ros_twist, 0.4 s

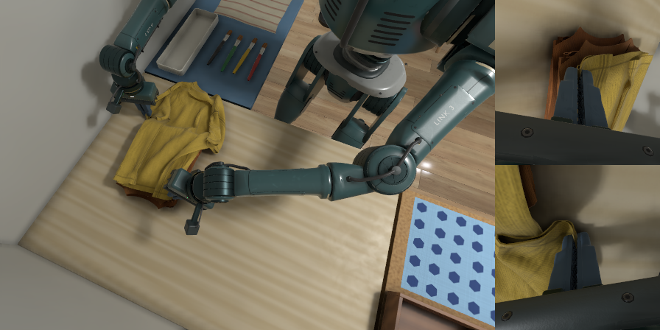R 508 -386 19, 2 -4 -100, 59 -81 4, 3. L 625 -102 64, 34 -55 -77, 26 -73 63, 3. Base. Camera 631 146 684, -29 -25 -93, -68 74 1

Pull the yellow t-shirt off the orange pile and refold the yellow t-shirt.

right_twist: {linear: {x: -0.008, y: 0.006, z: 0.053}, angular: {x: -0.02, y: 0.00, z: 0.02}}
right_gripper: {position: 0.000}
left_twist: {linear: {x: 0.000, y: 0.000, z: 0.000}, angular: {x: 0.00, y: 0.00, z: 0.00}}
left_gripper: {position: 0.000}
cmd_vel: {linear: {x: 0.000, y: 0.000}, angular: {z: 0.000}}
